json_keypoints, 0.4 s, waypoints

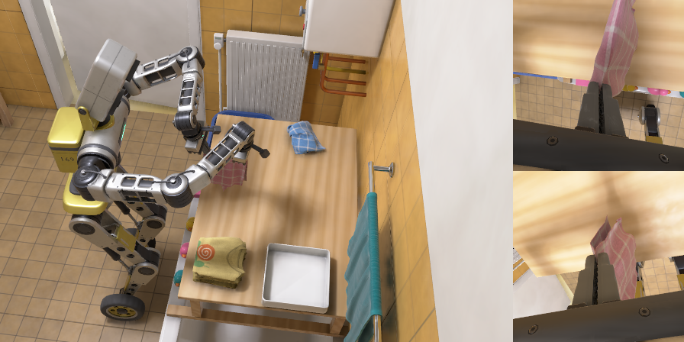R 528 -6 1051, 0 29 -96, -23 -93 -28, 2. L 394 27 1050, 28 22 -93, -23 -93 -29, 2. Base. Camera 545 -1208 2484, 2 62 -78, 100 2 4
{"right": {"points": [527.9, -40.8, 1166.2, 530.5, 4.3, 1054.5, 525.5, -16.2, 1048.3]}, "left": {"points": [360.0, 0.6, 1162.5, 391.4, 16.3, 1047.2, 396.5, 37.2, 1053.6]}, "base": [0.0, 0.0, 0.000]}

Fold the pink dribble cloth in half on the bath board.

{"right": {"points": [514.0, -2.3, 1160.4, 516.0, 42.7, 1048.7, 511.6, 24.1, 1042.9]}, "left": {"points": [343.7, 20.4, 1156.4, 375.2, 46.0, 1043.0, 378.4, 65.2, 1050.1]}}
